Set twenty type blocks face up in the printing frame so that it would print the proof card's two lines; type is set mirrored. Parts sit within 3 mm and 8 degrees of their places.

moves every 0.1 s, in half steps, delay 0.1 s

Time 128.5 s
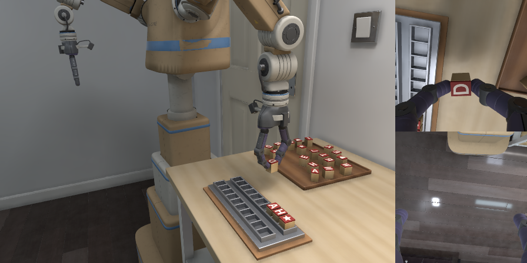C519 R377539528500600500541500409126t500426646i500574647e384444578 L540580406500600501587500550020t500518646i500482646e510465401

L453508411498524499500t500493498i500510497
L463506432500518500500
L476504454499512502500
L489500478
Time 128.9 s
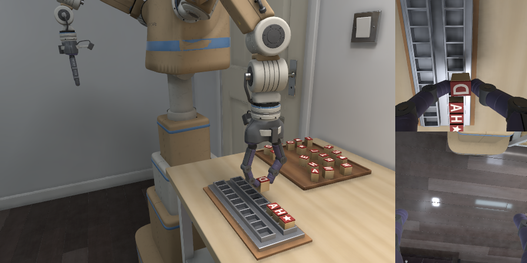C519 R377539528500600500541500409126t500426646i500574647e384444578 L532582390500600500593500537020t500518646i500482646e504464401

L498498495498502499500
hold
Lt500494498i500509497
hold
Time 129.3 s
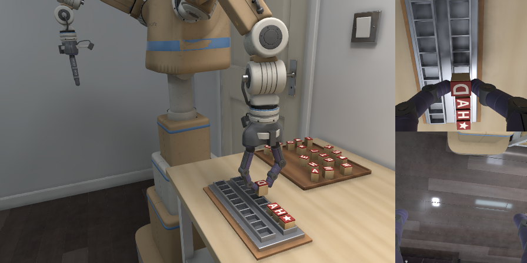C519 R377539528500600500541500409126t500426646i500574647e384444578 L530583387500600500594500534020t500518646i500482646e504465401

Li500508497
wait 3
L503506504i500510497
L502516505499502502500t500493498
L503522504
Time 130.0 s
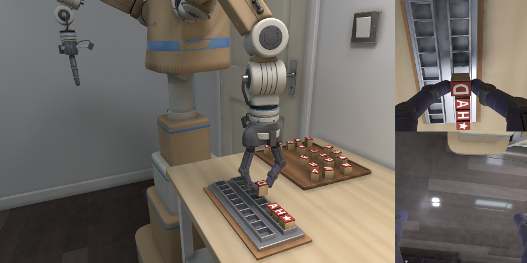C519 R377539528500600500541500409126t500426646i500574647e384444578 L530583387500600500594500534020t500518646i500482646e504465401

L501522503
L501520503
L501516503t500495498i500507498
L501510503t500498499i500502499
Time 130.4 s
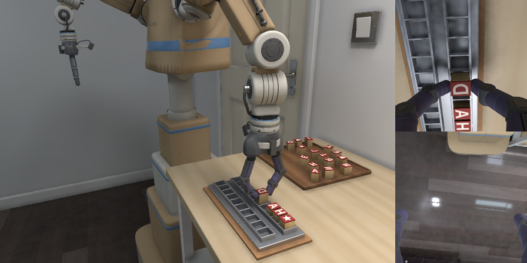C519 R377539528500600500541500409126t500426646i500574647e384444578 L531589388500600500594501533020t500518646i500482646e507469400

L501506503t500501500i500499500
Lt500503500i500497500
Lt500505500i500495500
Lt500507500i500494500
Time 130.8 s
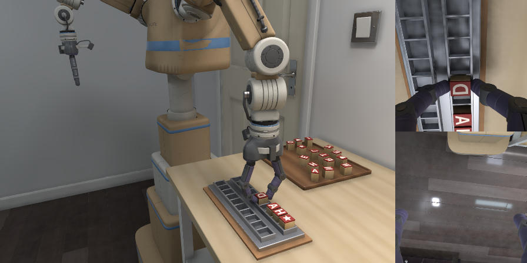C519 R377539528500600500541500409126t500426646i500574647e384444578 L530591388500600500594501534023t500519646i500480647e508470400

Lt500504500i500497500
L501494503
L501486503
L501476503
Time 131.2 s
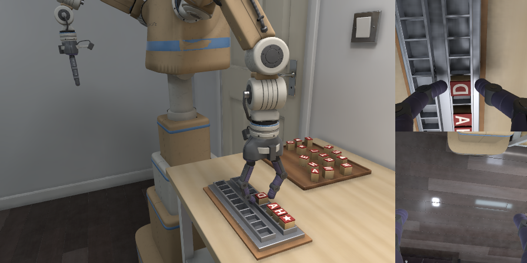C519 R377539528500600500541500409126t500426646i500574647e384444578 L531591387500600500594500533033t500525646i500475647e508470400

L500464504
L504460506t500499500i500501500
L516466513500508500500t500495499i500506499
L532478525500518500500t500499500i500501500
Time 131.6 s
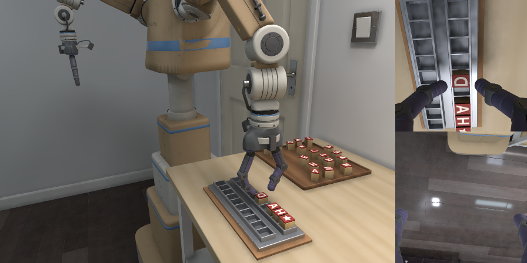C519 R377539528500600500541500409126t500426646i500574647e384444578 L531585388500600500594500534033t500525646i500475647e505466401

L555488546500532500500i500501500
L576494566500544500500
L586496577500550500500
L587496585500552500500
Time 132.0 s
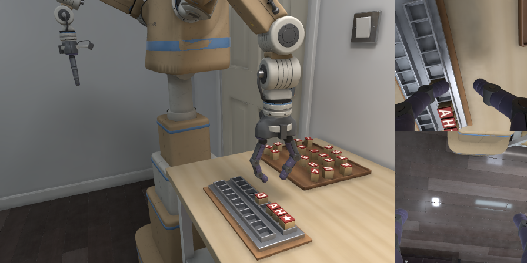C519 R377539528500600500542500409126t500426646i500574647e384444578 L541582396500600500599500513029t500523646i500478647e509467401

L582496591500554500500
L579498596500556500500
L573502600500556500500
L569508602500556500500
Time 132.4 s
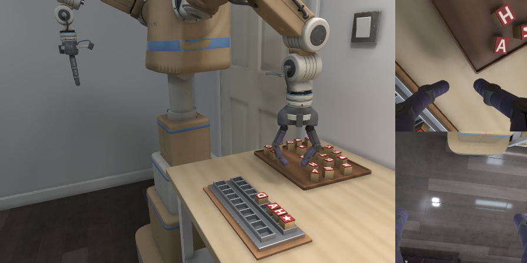C519 R377539528500600500541500409126t500426646i500574647e384444578 L558582414500600500597500475030t500524646i500478647e521474402

L559516600500552500500
L552518596500548500500
L537516577500538500500
L525512553500526500500
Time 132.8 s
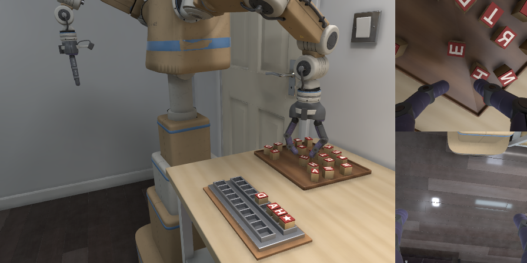C519 R377539528500600500541500409126t500426646i500574647e384444578 L571585435500600500581500441030t500524646i500478647e539482409

L512506529500514500500
hold
hold
hold
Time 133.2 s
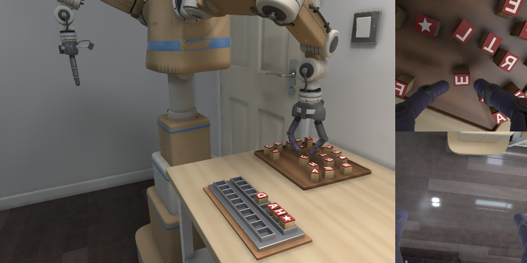C519 R377539528500600500541500409126t500426646i500574647e384444577 L575587442500600500573500431030t500524646i500478647e544484413

hold
hold
L500498500
hold
hold
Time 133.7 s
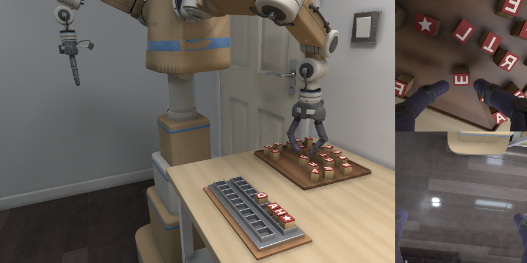C519 R377539528500600500541500409126t500426646i500574647e384444577 L574587441500600500573500432030t500524646i500478647e544484413

hold
L501510503
L501522503500502500500
L501526503
L502522501t500495500i500505500
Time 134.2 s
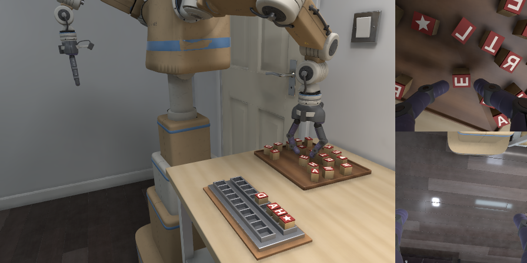C519 R377539528500600500541500409126t500426646i500574647e384444577 L574590441499600500572501431030t500524646i500478647e545485413

L500514500
L501506503t500495500i500505500
Lt500496499i500505499
Lt500492497i500512496
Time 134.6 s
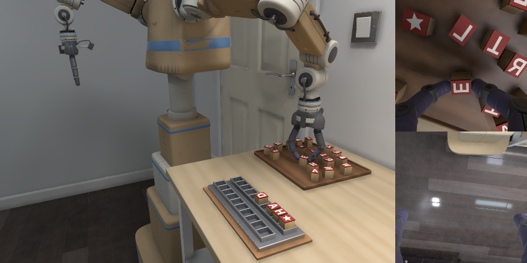C519 R377539528500600500541500409126t500426646i500574647e384444577 L574593441500600500572501431022t500520646i500481647e546486414

L501498503t500490496i500515494
Lt500492497i500513495
L501496503t500492497
L501480503i500512496
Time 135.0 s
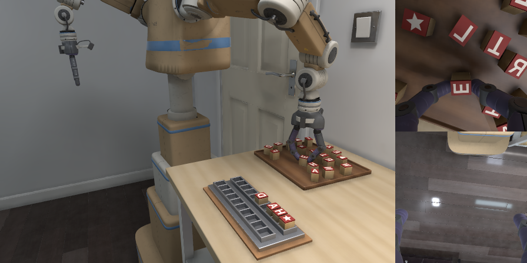C519 R377539528500600500541500409126t500426646i500574647e384444577 L574593441500600500572500431019t500518646i500483646e546486414

L501462503
L499450502
L498446499498498499500
L488454487500490500500
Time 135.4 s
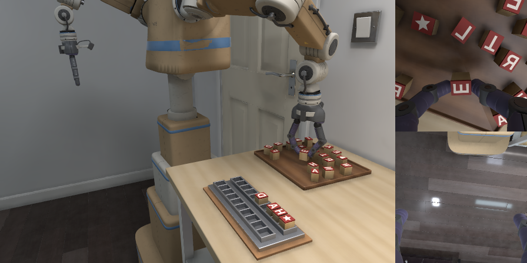C519 R377539528500600500541500409126t500426646i500574647e384444577 L574587441500600500572500431019t500518646i500482646e544484413

L474468471499478502500
L448482449499462502500
L425488431500448500500
L408494424500440500500
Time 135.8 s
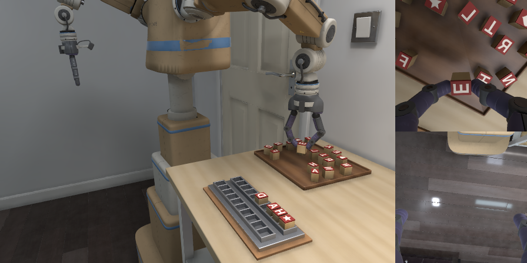C519 R377539528500600500541500409126t500426646i500574647e384444577 L568580435500600500582500443019t500518646i500482646e535480407

L399496426500434500500
L393498432499434502500
L388502438501432503500e396464488
L389506450502436501500e410464497
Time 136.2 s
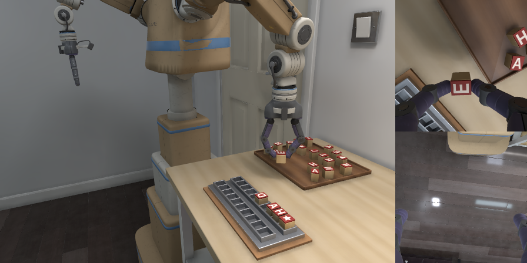C519 R377539528500600500541500409126t500426646i500574647e384444577 L547580419500600500599500485019t500518646i500482646e514471401

L395508460500440500500e420468502
L415506473500452500500
L443506484500466500500
L472502493499484502500
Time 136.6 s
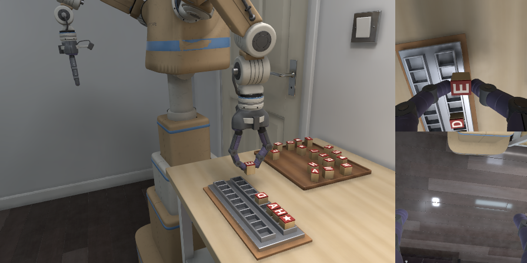C519 R377539528500600500541500409126t500426646i500574647e384444578 L526582410500600500596500526019t500518646i500482646e498465401

L493498501
hold
L501496503500500500500
hold
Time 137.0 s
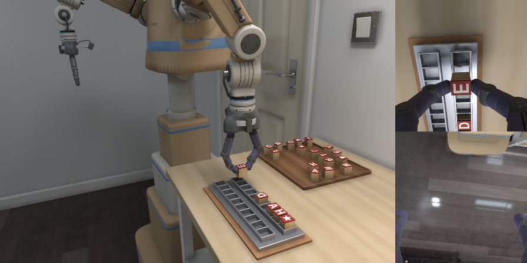C519 R377539528500600500542500409126t500426646i500574647e384444578 L522582409500600500594500533019t500518646i500482646e496464401

hold
L503508504
L504518502500498500500
L504522502
